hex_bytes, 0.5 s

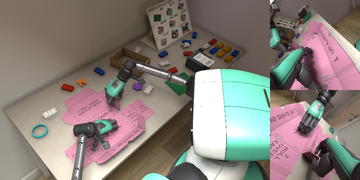R -57 903 761, -5 100 5, -71 0 -70, 3, tips 17 34 106, 18 61 108, 7 43 74, -9 40 66, -21 39 59. L -91 941 569, -5 100 5, -62 1 -79, 96, tips 15 29 113, 21 -122 114, 4 -124 113, -13 -122 111, -28 -117 92. Base. Camera 945, 4 73 69, 100 -5 0

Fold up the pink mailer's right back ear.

800800800800800800FFF80384180380C79F805800800800800800800800800800800800800800800800000800800800800800800800800800800800800800800800800800800
